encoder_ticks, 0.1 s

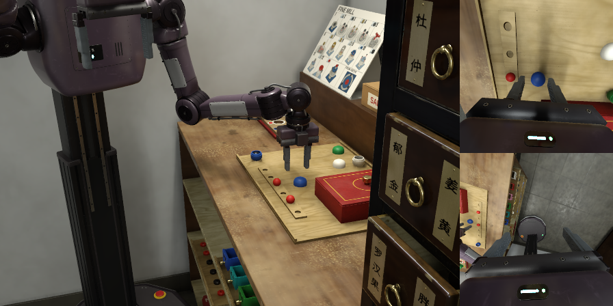R joints 148 9 -136 77 -77 62 141, 523 -125 1341, 0 0 -100, 0 -100 0, 110. L joints 4 10 19 98 27 -107 109, 427 427 925, -1 0 -100, 41 91 0, 48. Torso joints 852. Base. Camera 1365 -494 1521, -74 54 -39, 60 80 -4
3734,2150,495,2930,1169,2751,3648,110,2093,2159,2269,3161,2359,833,3288,48,852,0,0,2048

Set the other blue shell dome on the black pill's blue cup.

3735,2151,496,2932,1168,2751,3648,110,2114,2162,2261,3141,2359,838,3292,48,852,0,0,2048
